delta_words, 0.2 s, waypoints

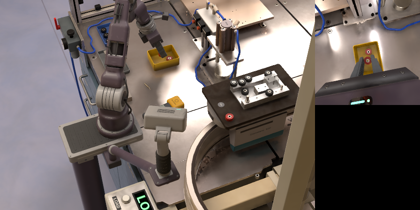R -36 1403 1576, 31 94 12, 36 0 -93, 24. Camera 1457, -3 74 68, 100 4 0

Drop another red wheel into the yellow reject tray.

R right 2 down 17 tipaway 0 close 24
